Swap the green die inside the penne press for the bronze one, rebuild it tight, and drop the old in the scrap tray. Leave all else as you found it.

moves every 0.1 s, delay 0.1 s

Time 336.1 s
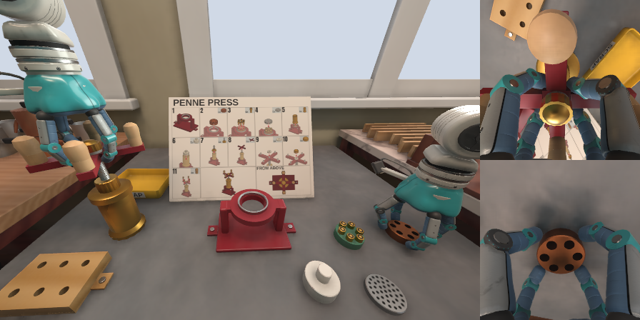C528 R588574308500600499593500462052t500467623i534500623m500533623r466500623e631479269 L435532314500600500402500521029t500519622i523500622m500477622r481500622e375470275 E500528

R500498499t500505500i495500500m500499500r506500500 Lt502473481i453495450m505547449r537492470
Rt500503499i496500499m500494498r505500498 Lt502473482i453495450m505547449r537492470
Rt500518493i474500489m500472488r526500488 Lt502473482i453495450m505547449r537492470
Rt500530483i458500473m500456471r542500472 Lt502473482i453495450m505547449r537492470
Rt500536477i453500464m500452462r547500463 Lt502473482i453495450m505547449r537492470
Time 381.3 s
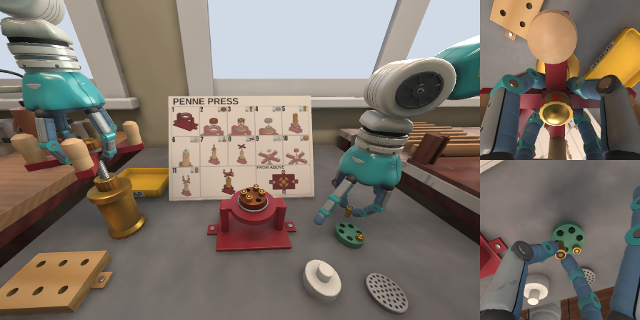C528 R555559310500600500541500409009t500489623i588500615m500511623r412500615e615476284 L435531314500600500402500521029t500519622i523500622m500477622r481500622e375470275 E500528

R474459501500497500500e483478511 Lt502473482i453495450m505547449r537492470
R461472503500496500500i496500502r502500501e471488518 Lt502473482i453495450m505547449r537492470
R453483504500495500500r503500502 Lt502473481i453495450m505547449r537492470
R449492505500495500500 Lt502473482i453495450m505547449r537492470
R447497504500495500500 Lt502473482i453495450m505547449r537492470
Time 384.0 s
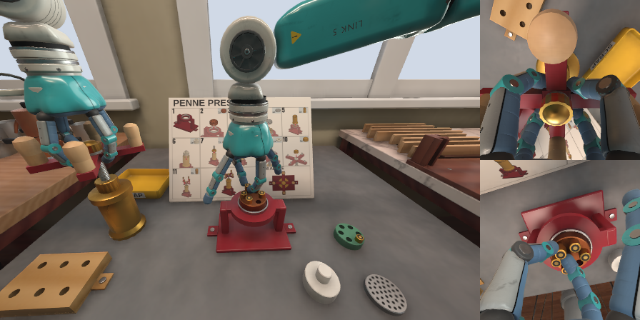C528 R504550316500600500552500415009t500489623i581500619m500511623r417500618e571476299 L435532314500600500402500521029t500519622i523500622m500477622r481500622e375470275 E500528

Lt502473482i453495450m505547449r537492470
R500500499 Lt502473482i453495450m505547449r537492470
Lt502473482i453495450m505547449r537492470
Lt502473482i453495450m505547449r537492470
Lt502473482i453495450m505547449r537492470
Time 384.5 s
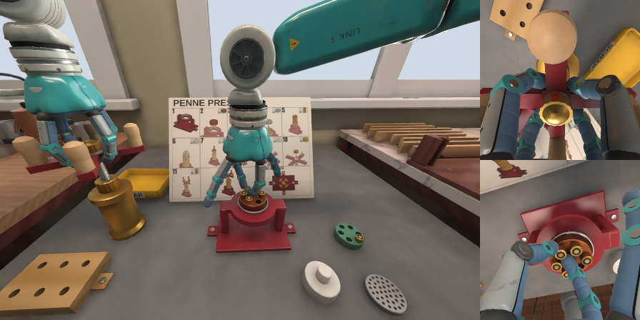C528 R504551316500600500552500415009t500489623i581500619m500511623r417500618e571477299 L435532314500600500402500521029t500519622i523500622m500477622r481500622e375470275 E500528

Rt500503499m500496499 Lt502473482i453495450m505547449r537492470
Rt500501500m500499500 Lt502473481i453495450m505547449r537492470
Rt500498500m500501500 Lt502473481i453495450m505547449r537492470
Rt500497500m500503500 Lt502473482i453495450m505547449r537492470
Rm500503499 Lt502473482i453495450m505547449r537492470
Lt502473482i453495450m505547449r537492470
Ri505500497r496500497 Lt502473482i453495450m505547449r537492470
Ri509500494r491500494 Lt502473482i453495450m505547449r537492470
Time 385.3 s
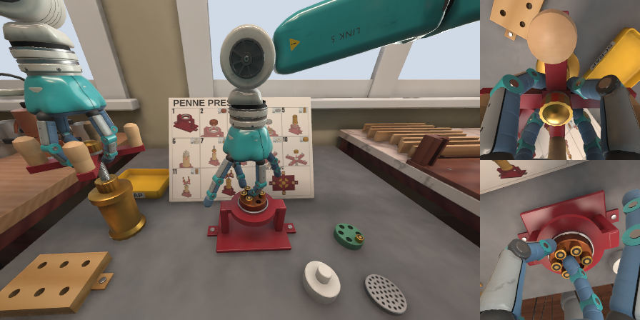C528 R504551316500600500552500415015t500485623i581500619m500514623r417500618e571477299 L435532314500600500402500521029t500519622i523500622m500477622r481500622e375470275 E500528

R501493498i512500492r490500493 Lt502473482i453495450m505547449r537492470
R503484498i510500493r492500493 Lt502473481i453495450m505547449r537492470
R513483496i507500495r495500496 Lt502473481i453495450m505547449r537492470
R529490492500501500500r497500497 Lt502473482i453495450m505547449r537492470
R542496489500503500500 Lt502473482i453495450m505547449r537492470
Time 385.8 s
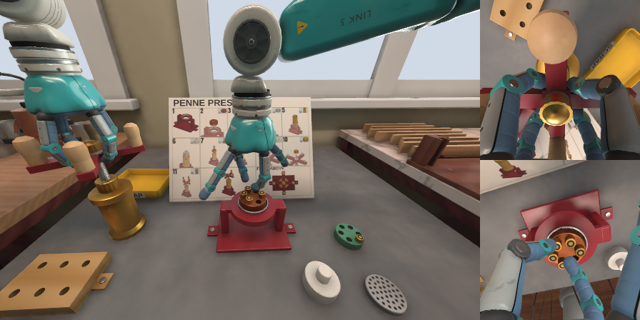C528 R507547315500600500553500415016t500485623i594500610m500515623r407500612e574474299 L435532314500600500402500521029t500519622i523500622m500477622r481500621e375470275 E500528

R547499488499504500500i501500499r497500497 Lt502473482i453495450m505547449r537492470
R548499488499504500500r498500498 Lt502473482i453495450m505547449r537492470
R549499488500504500500r498500498e545492485 Lt502473482i453495450m505547449r537492470
R549499487500504500500e544490482 Lt502473481i453495450m505547449r537492470
R548499487500505500500r498500498 Lt502473482i453495450m505547449r537492470
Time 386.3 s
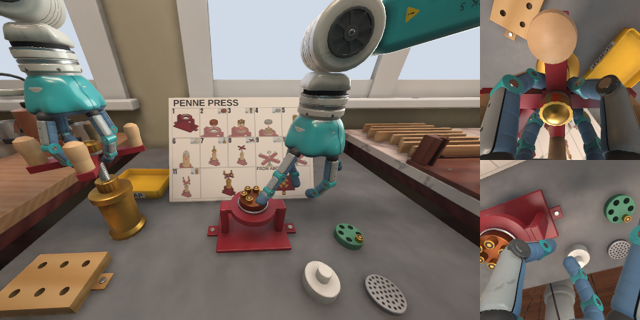C528 R529546310500600500547500412016t500485623i596500609m500515623r407500612e598470294 L435532314500600500402500521029t500519622i523500622m500477622r481500622e375470275 E500528

R546505488500504500500r498500498 Lt502473482i453495450m505547449r537492470
R544514489500503500500r496500496 Lt502473482i453495450m505547449r537492470
R536524491 Lt502473482i453495450m505547449r537492470
R523533494 Lt502473481i453495450m505547449r537492470
R512535496 Lt502473482i453495450m505547449r537492470
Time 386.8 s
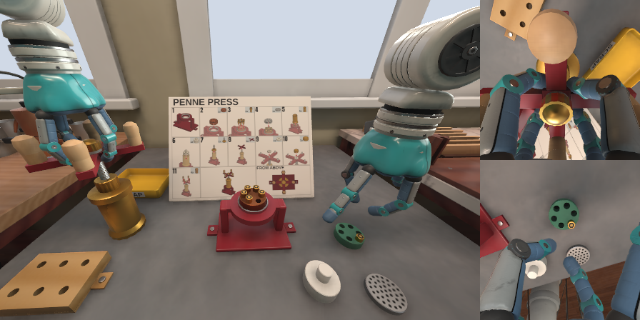C528 R556552303499600500541500409016t500485623i596500608m500515623r408500613e619470282 L435532314500600500402500521029t500519622i523500622m500477622r481500622e375470275 E500528

R505530498 Lt502473482i453495450m505547449r537492470
R502519499 Lt502473482i453495450m505547449r537492470
R500507499 Lt502473482i453495450m505547449r537492470
Lt502473482i453495450m505547449r537492470
Lt502473481i453495450m505547449r537492470
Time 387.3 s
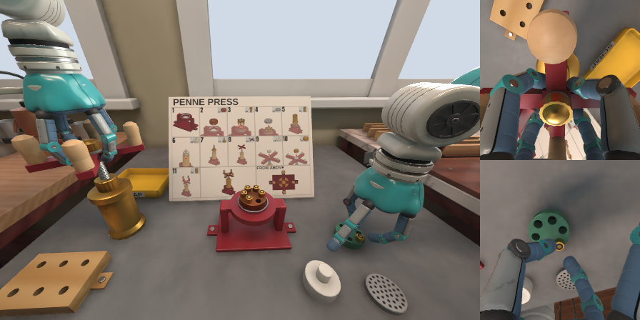C528 R560566302500600500541500409016t500485623i596500608m500515623r408500612e619478281 L435532314500600500402500521029t500519622i523500622m500477622r481500622e375470275 E500528

Lt502473481i453495450m505547449r537492470
R500501499 Lt502473482i453495450m505547449r537492470
R499506499 Lt502473482i453495450m505547449r537492470
R499509499 Lt502473482i453495450m505547449r537492470
R500509499e497503502 Lt502473482i453495450m505547449r537492470
R500506499 Lt502473482i453495450m505547449r537492470
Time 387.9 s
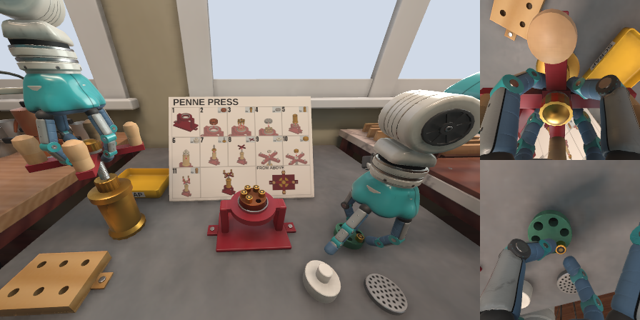C528 R559568302500600500541500409016t500485623i596500608m500515623r408500612e619480282 L435532314500600500402500521029t500519622i523500622m500477622r481500622e375470275 E500528

Lt502473482i453495450m505547449r537492470
Lt502473481i453495450m505547449r537492470
Lt502473481i453495450m505547449r537492470
Lt502473482i453495450m505547449r537492470
Rt500506500m500495500 Lt502473482i453495450m505547449r537492470
Lt502473482i453495450m505547449r537492470
Rt500506500m500495500 Lt502473482i453495450m505547449r537492470
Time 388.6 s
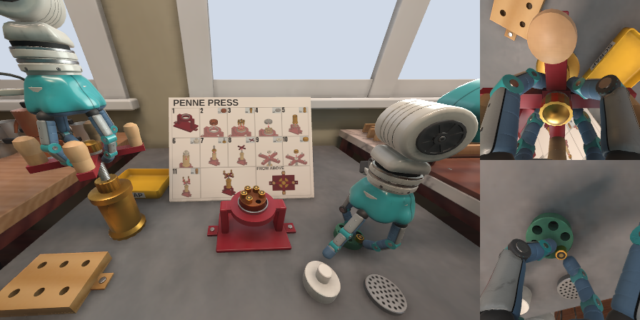C528 R559571302500600500541500409014t500486624i596500608m500514623r408500612e618481282 L435532314500600500402500521029t500519622i523500622m500477622r481500622e375470275 E500528

R500499499t500502498m500497498 Lt502473482i453495450m505547449r537492470
Rt500505496i497500503m500492495r498500498 Lt502473482i453495450m505547449r537492470
Ri495500504m500491495r501500500 Lt502473482i453495450m505547449r537492470
R500494499t500506497i495500504r502500501 Lt502473481i453495450m505547449r537492470
R500485499i495500504r501500501 Lt502473481i453495450m505547449r537492470
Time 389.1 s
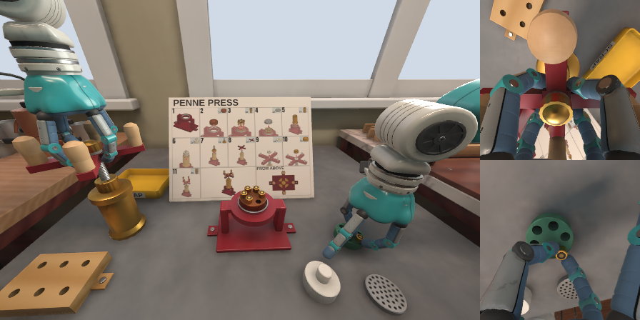C528 R559571302500600500541500409009t500489623i594500610m500512623r410500613e618481282 L435532314500600500402500521029t500519622i523500622m500477622r481500622e375470275 E500528

R500473499i495500504 Lt502473482i453495450m505547449r537492470
R500462499i495500504r499500499 Lt502473482i453495450m505547449r537492470
R496455499i495500503 Lt502473482i453495450m505547449r537492470
R487452500500498500500 Lt502473482i453495450m505547449r537492470
R474459501500496500500i498500501r503500502 Lt502473482i453495450m505547449r537492470
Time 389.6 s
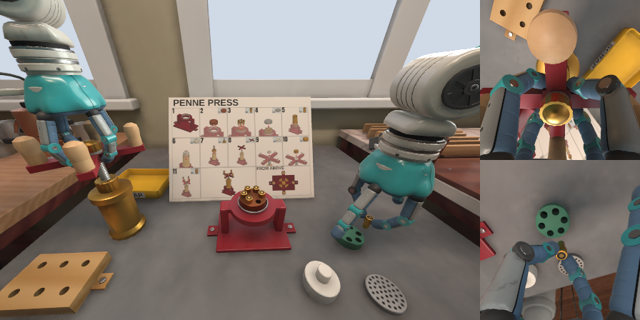C528 R558555303500600500541500409009t500490623i587500616m500512623r412500615e620472281 L435532314500600500402500521029t500519622i523500622m500477622r481500622e375470275 E500528

R461471503500496499500i496500502r504500502e471488521 Lt502473482i453495450m505547449r537492470
R453484505500496499500e460494526 Lt502473482i453495450m505547449r537492470
R449492505500495500500r503500502 Lt502473482i453495450m505547449r537492470
R449497504500495500500r503500502 Lt502473481i453495450m505547449r537492470
R448498505500496500500 Lt502473481i453495450m505547449r537492470
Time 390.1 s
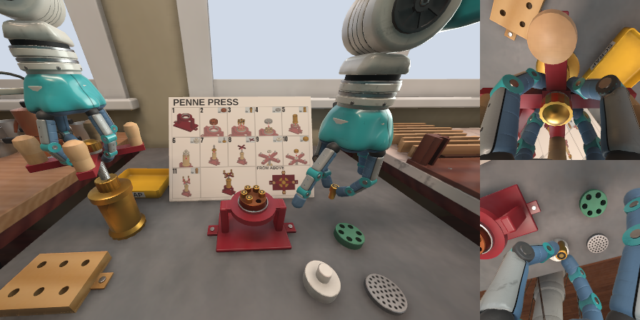C528 R537542305500600500548500413009t500490623i582500619m500512623r416500617e603466291 L435532314500600500402500521029t500519622i523500622m500477622r481500621e375470275 E500528

R450499505500497500500 Lt502473482i453495450m505547449r537492470
R454499504 Lt502473482i453495450m505547449r537492470
R464503503 Lt502473482i453495450m505547449r537492470
R479510501 Lt502473481i453495450m505547449r537492470
R492511500 Lt502473481i453495450m505547449r537492470
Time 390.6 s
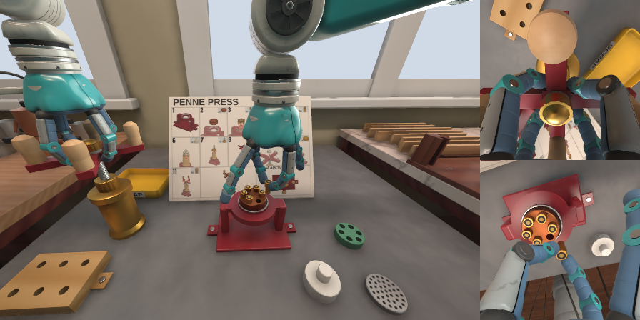C528 R511542308500600499552499415009t500490623i582500619m500512623r418500619e579470299 L435532314500600500402500521029t500519622i523500622m500477622r481500621e375470275 E500528

Lt502473482i453495450m505547449r537492470
Lt502473482i453495450m505547449r537492470
Lt502473482i453495450m505547449r537492470
Lt502473482i453495450m505547449r537492470
R500499499 Lt502473481i453495450m505547449r537492470
Lt502473481i453495450m505547449r537492470
R499500498 Lt502473482i453495450m505547449r537492470
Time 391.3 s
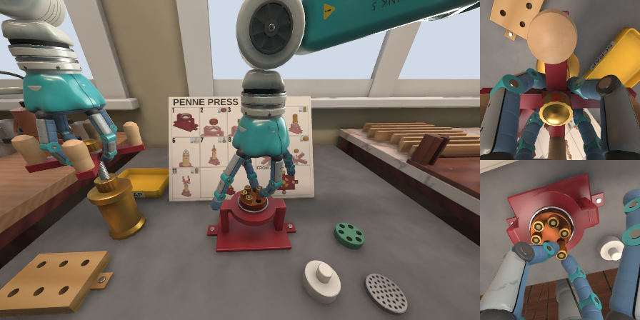C528 R509546309500600500552500415009t500490623i582500619m500512623r418500619e577472299 L435532314500600500402500521029t500519622i523500622m500477622r481500622e375470275 E500528

R499502498 Lt502473482i453495450m505547449r537492470
R500504499 Lt502473482i453495450m505547449r537492470
R501505499 Lt502473482i453495450m505547449r537492470
R501504499 Lt502473481i453495450m505547449r537492470
R500504499 Lt502473481i453495450m505547449r537492470
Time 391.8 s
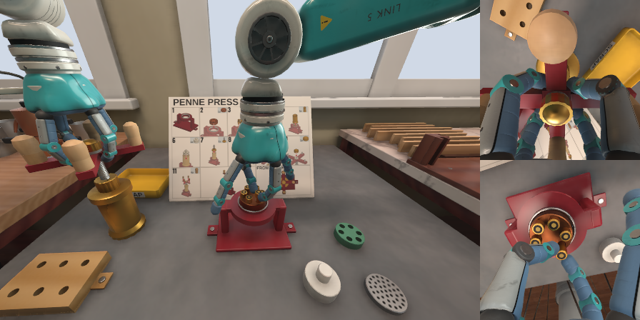C528 R508548308500600500552500415009t500490623i582500619m500512623r418500619e576474299 L435532314500600500402500521029t500519622i523500622m500477622r481500622e375470275 E500528

R500504499 Lt502473482i453495450m505547449r537492470
R500504499 Lt502473482i453495450m505547449r537492470
R500503499 Lt502473482i453495450m505547449r537492470
Lt502473482i453495450m505547449r537492470
Lt502473482i453495450m505547449r537492470
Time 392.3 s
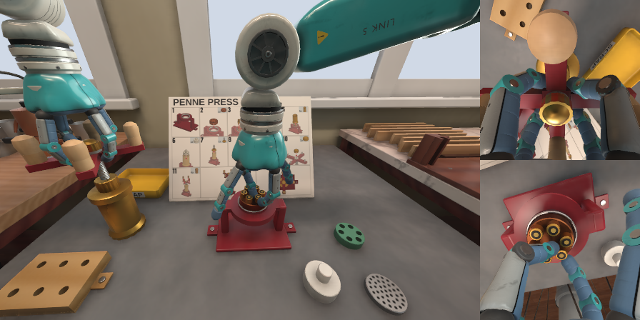C528 R508551308500600500552500415009t500490623i582500619m500512623r418500619e576475299 L435532314500600500402500521029t500519622i523500622m500477622r481500622e375470275 E500528

Lt502473482i453495450m505547449r537492470
Lt502473481i453495450m505547449r537492470
Rt500503499m500496498 Lt502473481i453495450m505547449r537492470
Rt500499500m500499500 Lt502473482i453495450m505547449r537492470
Rt500498500m500502500 Lt502473482i453495450m505547449r537492470
Rt500497500m500503500 Lt502473482i453495450m505547449r537492470
Lt502473482i453495450m505547449r537492470
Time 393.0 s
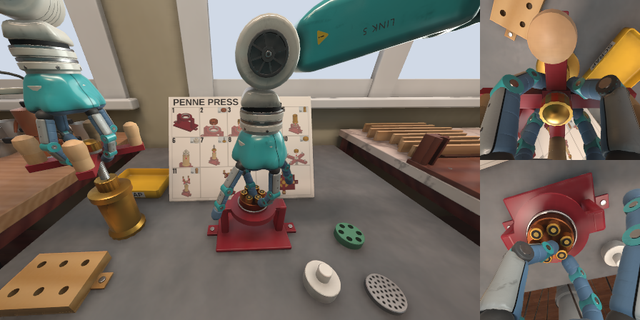C528 R508551308500600500552500415011t500488623i582500619m500513623r418500619e576475299 L435532314500600500402500521029t500519622i523500622m500477622r481500622e375470275 E500528

Rm500501500 Lt502473482i453495450m505547449r537492470
R500494499 Lt502473481i453495450m505547449r537492470
R500487498 Lt502473481i453495450m505547449r537492470
R501482498t500499500i507500496r493500496 Lt502473482i453495450m505547449r537492470
R501479499i509500494r490500493 Lt502473482i453495450m505547449r537492470
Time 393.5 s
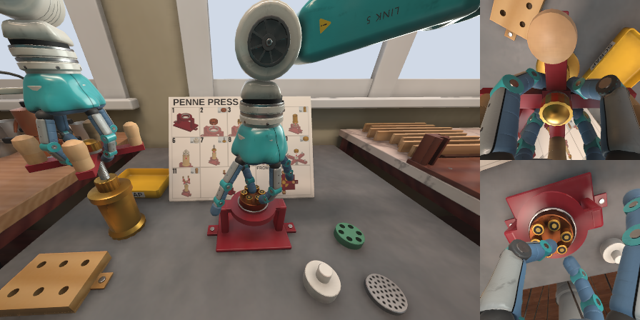C528 R508547308500600500552500415015t500486623i582500619m500515623r418500619e576474299 L435532314500600500402500521029t500519622i523500622m500477622r481500622e375470275 E500528

R500483499i510500493r491500493 Lt502473482i453495450m505547449r537492470
R500491499i509500494 Lt502473482i453495450m505547449r537492470
Rr496500497 Lt502473482i453495450m505547449r537492470
Ri504500497 Lt502473481i453495450m505547449r537492470
Rr496500496 Lt502473481i453495450m505547449r537492470
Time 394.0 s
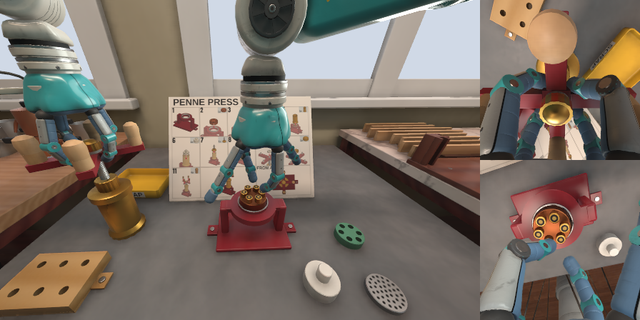C528 R508542308500600500552500415016t500485623i595500610m500515623r410500614e577470299 L435532314500600500402500521029t500519622i523500622m500477622r481500622e375470275 E500528

Rt500497501i499500500m500503501r498500498 Lt502473482i453495450m505547449r537492470
Rt500483505i494500505m500517505r504500503 Lt502473482i453495450m505547449r537492470
Rt500463505i486500510m500538505r511500507 Lt502473482i453495450m505547449r537492470
Rt500451500i481500512m500550500r515500508 Lt502473482i453495450m505547449r537492470
Rt500459495i482500510m500543495r513500506 Lt502473482i453495450m505547449r537492470
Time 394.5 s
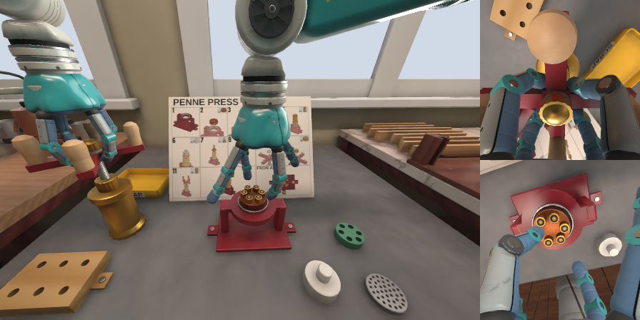C528 R508542309500600500552500415066t500459629i587500616m500538629r417500619e577470299 L435532314500600500402500521029t500519622i523500622m500477622r481500622e375470275 E500528

Rm500526494r507500502 Lt502473481i453495450m505547449r537492470
Ri495500502r501500499 Lt502473481i453495450m505547449r537492470
Rr498500498 Lt502473482i453495450m505547449r537492470
Rr496500497 Lt502473482i453495450m505547449r537492470
R506496498t500509500i491500500m500492500r504500497 Lt502473482i453495450m505547449r537492470
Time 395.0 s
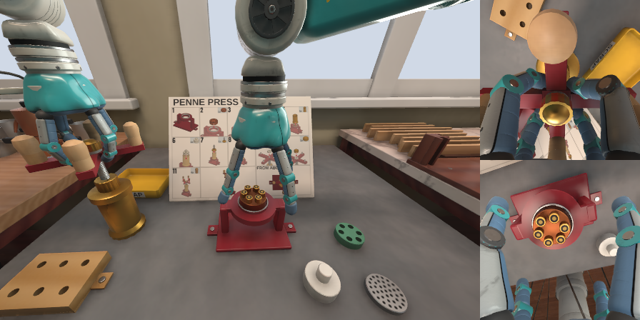C528 R508542308500600500552500415126t500427623i573500623m500572623r431500626e577470299 L435532314500600500402500521029t500519622i523500622m500477622r481500622e375470275 E500528

R517493498t500512500i488500500m500488500r508500497e515493498 Lt502473482i453495450m505547449r537492470
R530492498500498500500t500511500i489500500m500489500e529489495 Lt502473481i453495450m505547449r537492470
R542495497500496500500t500508499i489500499m500490499r505500497 Lt502473481i453495450m505547449r537492470
R548498497500495500500t500506500i489500500m500490500r508500499 Lt502473482i453495450m505547449r537492470
R550499496500494500500t500505500i489500500m500489500r511500500 Lt502473482i453495450m505547449r537492470
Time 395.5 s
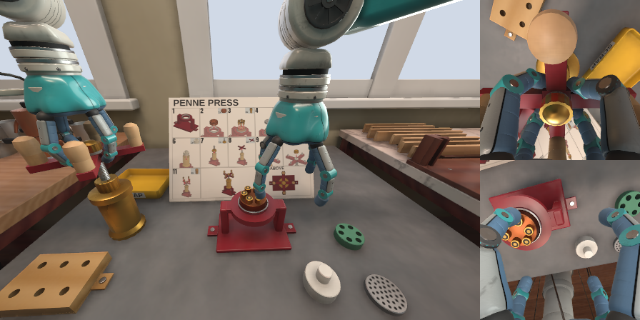C528 R523541308500600500556500417102t500442623i557500623m500557623r441500623e589467297 L435532314500600500402500521029t500519622i523500622m500477622r481500622e375470275 E500528

R550499497500493500500t500506500i488500500m500488500r512500500 Lt502473482i453495450m505547449r537492470
R550502497499494500500t500507500i488500500m500489500r511500500 Lt502473482i453495450m505547449r537492470
R547509497499494500500t500508500i495500500m500496500r510500500 Lt502473482i453495450m505547449r537492470
R541521497500494500500t500508500i496500500m500495500r505500500 Lt502473482i453495450m505547449r537492470
R531532498500494500500t500508500r504500500 Lt502473482i453495450m505547449r537492470
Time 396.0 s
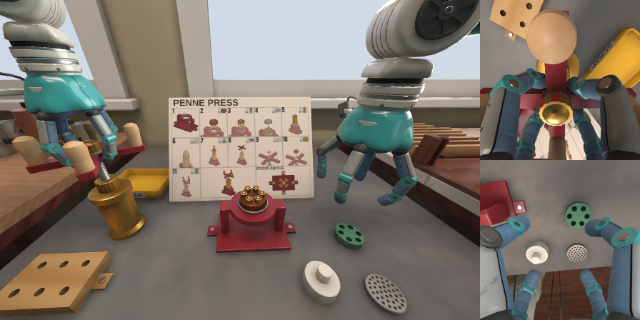C528 R550544307500600500565500424079t500452624i543500623m500544623r457500623e613466286 L435532314500600500402500521029t500519622i523500622m500477622r481500622e375470275 E500528

R518539499500494500500t500498500i496500500m500496500r503500500 Lt502473482i453495450m505547449r537492470
R508538499500496500500t500503499i490500498m500490498r510500498e499518501 Lt502473482i453495450m505547449r537492470
R502531499500498500500t500502500i499500500m500498500r502500500e494516504 Lt502473482i453495450m505547449r537492470
R500519499t500507499i495500499m500495499r505500499 Lt502473482i453495450m505547449r537492470
R499507499t500503500i504500501m500504501r495500501 Lt502473482i453495450m505547449r537492470
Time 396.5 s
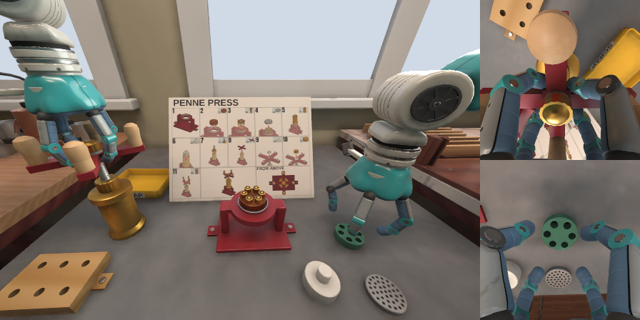C528 R558564306500600499571499429066t500458623i537500623m500537623r464500623e617476283 L435532314500600500402500521029t500519622i523500622m500477622r481500621e375470275 E500528

Rt500501500 Lt502473482i453495450m505547449r537492470
Lt502473482i453495450m505547449r537492470
Rm500502500r498500500 Lt502473482i453495450m505547449r537492470
R501504499 Lt502473482i453495450m505547449r537492470
R501515500 Lt502473482i453495450m505547449r537492470
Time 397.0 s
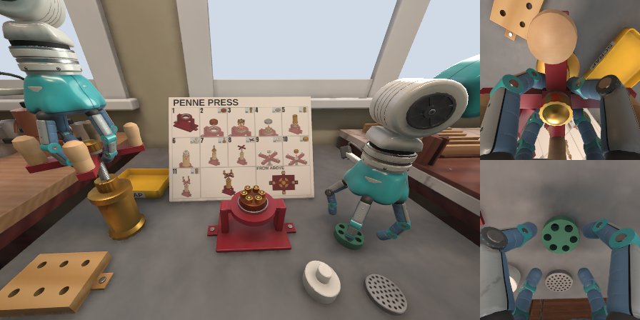C528 R557565306500600499571500429067t500460623i540500623m500540623r459500623e617477283 L435532314500600500402500521029t500519622i523500622m500477622r481500622e375470275 E500528

R500521500 Lt502473482i453495450m505547449r537492470
R500521499 Lt502473482i453495450m505547449r537492470
R500515499 Lt502473482i453495450m505547449r537492470
R500506499 Lt502473482i453495450m505547449r537492470
Lt502473482i453495450m505547449r537492470
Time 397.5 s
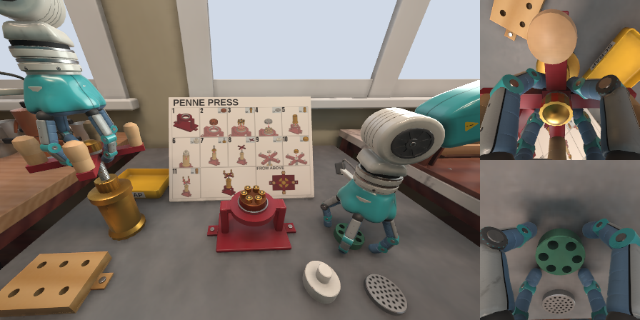C528 R558575306500600499571499429067t500460623i540500623m500540623r459500623e615484284 L435532314500600500402500521029t500519622i523500622m500477622r481500622e375470275 E500528

Lt502473482i453495450m505547449r537492470
Lt502473482i453495450m505547449r537492470
Rt500505500i495500500m500495500r505500500 Lt502473482i453495450m505547449r537492470
Lt502473482i453495450m505547449r537492470
Rt500505500i495500500m500495500r505500500 Lt502473482i453495450m505547449r537492470
Rt500505500i494500500m500495500r505500500 Lt502473482i453495450m505547449r537492470
Rt500505500i494500500m500494500r505500500 Lt502473482i453495450m505547449r537492470
Rt500505500i494500500m500494500r505500500 Lt502473482i453495450m505547449r537492470
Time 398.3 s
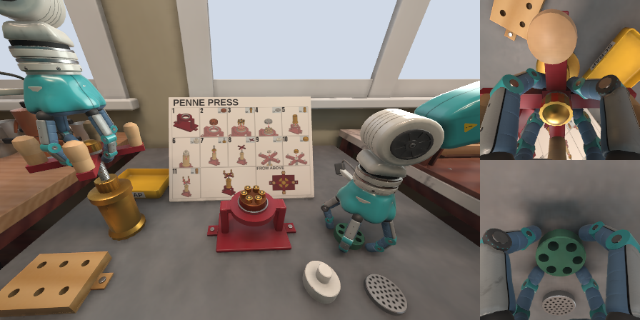C528 R558575306500600499571500429056t500466623i535500623m500535623r465500623e615484284 L435532314500600500402500521029t500519622i523500622m500477622r481500622e375470275 E500528

Rt500505500i494500500m500494500r506500500 Lt502473482i453495450m505547449r537492470
Rt500501500i500500499m500499500r506500500 Lt502473482i453495450m505547449r537492470
Ri498500499m500498499r501500499 Lt502473482i453495450m505547449r537492470
Rt500516494i477500491m500477491r521500491 Lt502473482i453495450m505547449r537492470
Rt500530485i459500476m500460476r538500477 Lt502473482i453495450m505547449r537492470
Rt500537476i451500461m500452462r547500463 Lt502473482i453495450m505547449r537492470
R500493499r546500465 Lt502473482i453495450m505547449r537492470
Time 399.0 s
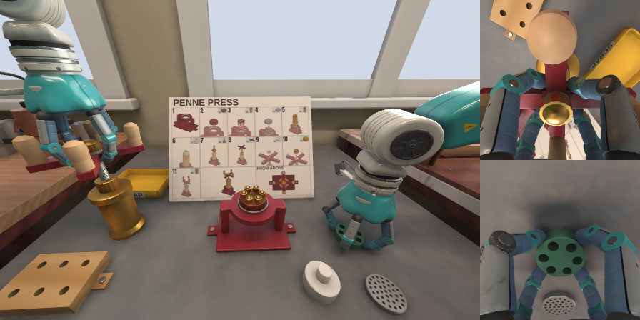C528 R558575306500600499571500429046t500470623i530500623m500530623r471500623e615484284 L435532314500600500402500521029t500519622i523500622m500477622r481500622e375470275 E500528

R500483499m500453464 Lt502473482i453495450m505547449r537492470
R500471499 Lt502473482i453495450m505547449r537492470
R500460498t500535478 Lt502473482i453495450m505547449r537492470
R495454497 Lt502473482i453495450m505547449r537492470
R487452494e498474502 Lt502473482i453495450m505547449r537492470
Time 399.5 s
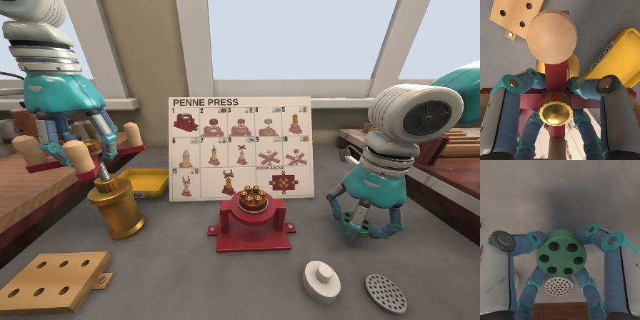C528 R557564306500600500571500429044t500472622i530500623m500529622r473500622e617477283 L435532314500600500402500521029t500519622i523500622m500477622r481500622e375470275 E500528

R476459490e487478509 Lt502473482i453495450m505547449r537492470
R464472486 Lt502473482i453495450m505547449r537492470
R456484484 Lt502473481i453495450m505547449r537492470
R452492484501500500500 Lt502473482i453495450m505547449r537492470
R452497483 Lt502473482i453495450m505547449r537492470
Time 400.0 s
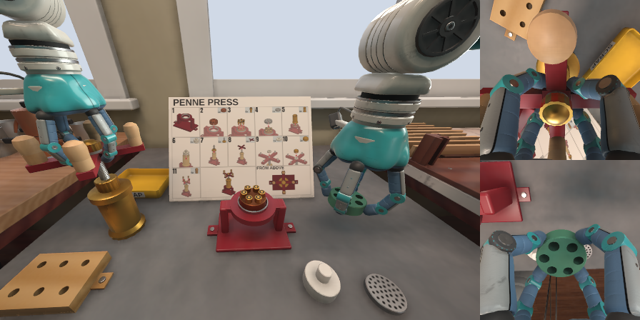C528 R544547302499600499571500429044t500472622i530500623m500529622r473500622e608469289 L435532314500600500402500521029t500519622i523500622m500477622r481500622e375470275 E500528

R452498483 Lt502473482i453495450m505547449r537492470
R451498483m501453464r544500467 Lt502473482i453495450m505547449r537492470
R451498483m501453464e450503512 Lt502473482i453495450m505547449r537492470
R451498483m501453464 Lt502473481i453495450m505547449r537492470
R452498483m501453464 Lt502473482i453495450m505547449r537492470
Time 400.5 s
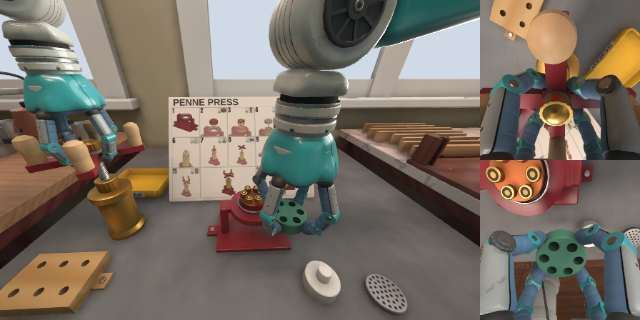C528 R514546292500600499571500429044t500472622i530500623m500529622r473500622e583472298 L435532314500600500402500521029t500519622i523500622m500477622r481500622e375470275 E500528

R452502482m502453464 Lt502473482i453495450m505547449r537492470
R453507483501500500500m502453464 Lt502473482i453495450m505547449r537492470
R459517486m502453464 Lt502473482i453495450m505547449r537492470
R469530489m502453464 Lt502473481i453495450m505547449r537492470
R481539493m502453464 Lt502473481i453495450m505547449r537492470
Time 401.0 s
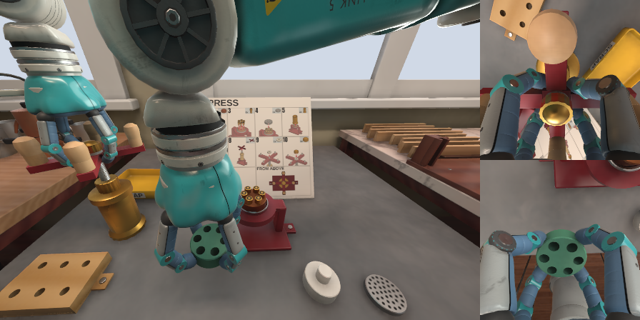C528 R488551284500600500571500429044t500472622i530500623m500529622r473500622e556478298 L435533314500600500402500521029t500519622i523500622m500477622r481500622e375471275 E500528

R491542496m502453464 Lt502473482i453495450m505547449r537492470
R497537498m502453464 Lt502473482i453495450m505547449r537492470
R499528499m502453464 Lt502473482i453495450m505547449r537492470
R500516499m502453464 Lt502473482i453495450m505547449r537492470
R501505499m502453464 Lt502473482i453495450m505547449r537492470
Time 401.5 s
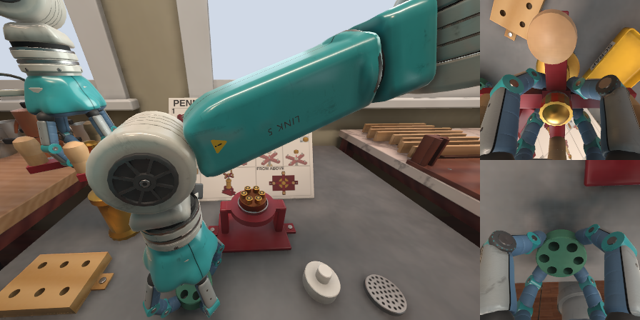C528 R483572282500600500571500429044t500472622i530500623m500529622r473500622e548492294 L435533314500600500402500521029t500519622i523500622m500477622r481500622e375471275 E500528

Rm502453464 Lt502473482i453495450m505547449r537492470
Rm502453464 Lt502473482i453495450m505547449r537492470
Rm503453464 Lt502473482i453495450m505547449r537492470
R500499499m503453464 Lt502473482i453495450m505547449r537492470
R500502499m503453464 Lt502473482i453495450m505547449r537492470
R500503499m503453463 Lt502473482i453495450m505547449r537492470
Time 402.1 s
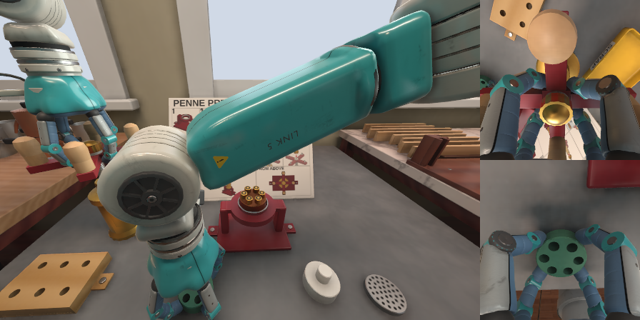C528 R483574282500600500571500429044t500472622i530500623m500529622r473500622e548493293 L435533314500600500402500521029t500519622i523500622m500477622r481500622e375471275 E500528

R500503499m503453463 Lt502473481i453495450m505547449r537492470
R500502499m503453463 Lt502473482i453495450m505547449r537492470
R501498499i451500461m503453464 Lt502473482i453495450m505547449r537492470
Rm503453464 Lt502473482i453495450m505547449r537492470
R500498499m503453464 Lt502473482i453495450m505547449r537492470
Rm503453464r544501468 Lt502473482i453495450m505547449r537492470
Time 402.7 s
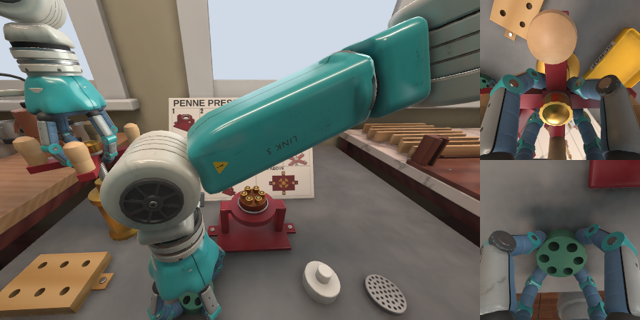C528 R483575282500600500571500429044t500472622i530500623m500529622r473500622e548494293 L435533314500600500402500521029t500519622i523500622m500477622r481500622e375471275 E500528

R500498499m503453464 Lt502473482i453495450m505547449r537492470
Ri451500460m503453464 Lt502473482i453495450m505547449r537492470
Rt500525488i462500479m502464481r532500483 Lt502473482i453495450m505547449r537492470
R500499499t500506498i489500497m501490497r509500497 Lt502473482i453495450m505547449r537492470
Rt500499500i501500500m500501500r499500500 Lt502473482i453495450m505547449r537492470
Rt500498500i502500500m500502500r498500500 Lt502473482i453495450m505547449r537492470
Rt500497500i503500500m500503500r498500500 Lt502473482i453495450m505547449r537492470
Rt500496500i504500500m500504500r494500500 Lt502473482i453495450m505547449r537492470
Rt500492500i507500500m500508500r491500500 Lt502473482i453495450m505547449r537492470
Rt500494500m500506500 Lt502473482i453495450m505547449r537492470
Ri504500500 Lt502473482i453495450m505547449r537492470
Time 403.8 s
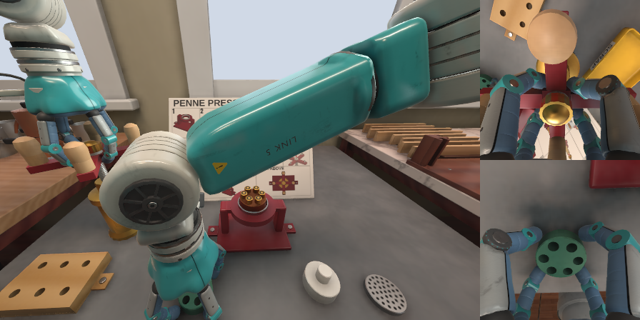C528 R483576282500600500571500429057t500465623i536500623m500535623r466500623e548494293 L435533314500600500402500521029t500519622i523500622m500477622r481500622e375471275 E500528

Lt502473482i453495450m505547449r537492470
R501494499r499500501 Lt502473482i453495450m505547449r537492470
R501482499 Lt502473481i453495450m505547449r537492470
R501469499 Lt502473481i453495450m505547449r537492470
R503457498 Lt502473482i453495450m505547449r537492470
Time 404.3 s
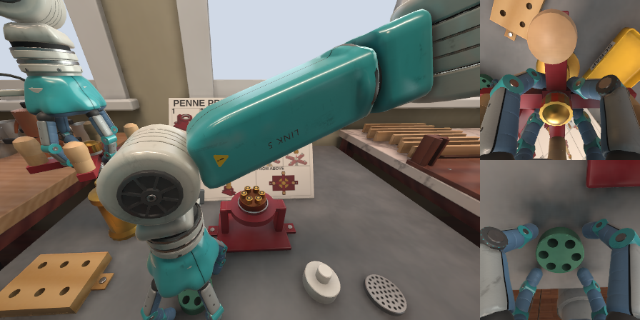C528 R483572282500600500571500429064t500461623i540500623m500539623r460500623e549492294 L435533314500600500402500521029t500519622i523500622m500477622r481500622e375471275 E500528

R509451498 Lt502473482i453495450m505547449r537492470
R521454499 Lt502473482i453495450m505547449r537492470
R534463499 Lt502473482i453495450m505547449r537492470
R545477499 Lt502473481i453495450m505547449r537492470
R552488499 Lt502473481i453495450m505547449r537492470
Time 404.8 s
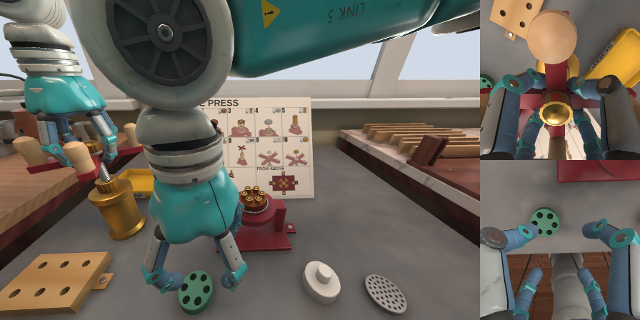C528 R492549282499600500571501429064t500461623i540500623m500539623r461500623e559477298 L435533314500600500402500521029t500519622i523500622m500477622r481500622e375471275 E500528

R554496498 Lt502473482i453495450m505547449r537492470
R555498498 Lt502473482i453495450m505547449r537492470
R555499499 Lt502473482i453495450m505547449r537492470
R554499499 Lt502473482i453495450m505547449r537492470
R554499498e554489481 Lt502473482i453495450m505547449r537492470
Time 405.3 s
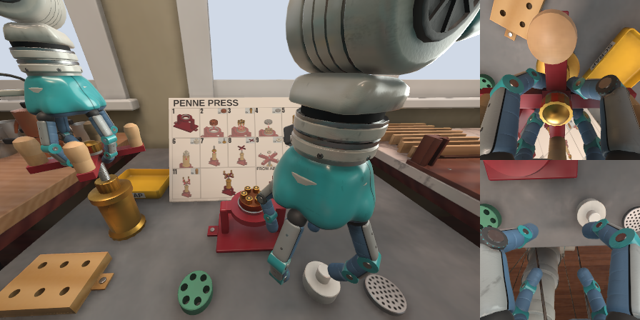C528 R521547282499600500571501429064t500461623i540500623m500539623r461500623e589473297 L435533314500600500402500521029t500519622i523500622m500477622r481500622e375471275 E500528

R554501499 Lt502473482i453495450m505547449r537492470
R553506499499500500500 Lt502473482i453495450m505547449r537492470
R548515498 Lt502473482i453495450m505547449r537492470
R537529499 Lt502473482i453495450m505547449r537492470
R524537500 Lt502473482i453495450m505547449r537492470
